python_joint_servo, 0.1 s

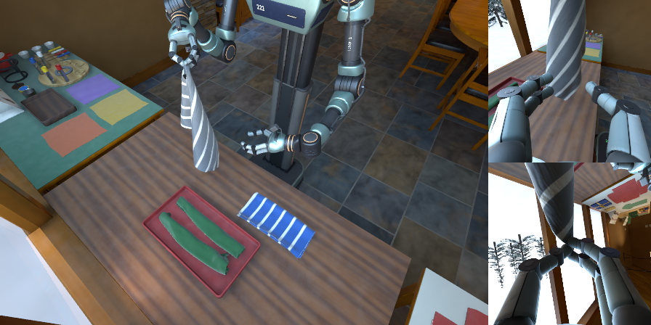R joints 13 0 131 44 -88 -110, 525 -76 1318, 60 69 -40, -72 68 10, 0, tips 0 -5 143, 12 5 145, -12 3 145. L joints -3 17 87 94 -72 -2, 464 128 1051, 29 -92 -25, -95 -30 0, 49, tips 0 34 146, 12 -33 147, -12 -33 147. Torso joints 931. Base. Camera 981 510 1724, -49 -38 -78, -61 79 0
right.servo_j([0.233, 0.008, 2.281, 0.773, -1.537, -1.916])
right.gripper.move(0.000)
right.move_thumb(0.000, -0.005, 0.143)
right.move_index(0.012, 0.005, 0.145)
right.move_middle(-0.012, 0.003, 0.145)
left.servo_j([-0.057, 0.294, 1.518, 1.638, -1.262, -0.038])
left.gripper.move(0.049)
left.move_thumb(0.000, 0.034, 0.146)
left.move_index(0.012, -0.033, 0.147)
left.move_middle(-0.012, -0.033, 0.147)
torso.move(0.931)
base.move(0.000, 0.000, 0.000)

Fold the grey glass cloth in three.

right.servo_j([0.243, 0.013, 2.286, 0.776, -1.548, -1.727])
right.move_thumb(0.000, 0.010, 0.134)
right.move_index(0.012, -0.007, 0.139)
right.move_middle(-0.012, -0.008, 0.139)
left.gripper.move(0.050)
left.move_middle(-0.012, -0.032, 0.147)
